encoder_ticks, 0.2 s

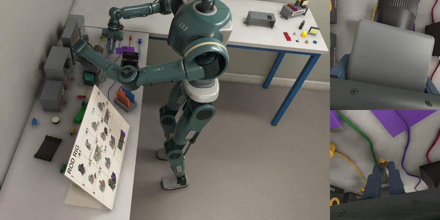R joints 10 50 -17 102 -107 75 128, 424 -276 40, 17 46 -87, -94 34 0, 13. L joints 70 -1 -77 50 -89 74 117, 518 -102 103, -15 -43 -89, -95 33 0, 82. Torso joints 494. Base. Camera 401 1108 1226, -15 -62 -77, -99 12 10
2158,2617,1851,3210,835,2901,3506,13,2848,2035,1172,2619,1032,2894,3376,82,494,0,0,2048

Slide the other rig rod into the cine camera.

2168,2628,1849,3228,830,2919,3531,0,2843,2032,1170,2612,1030,2889,3371,69,494,0,0,2048
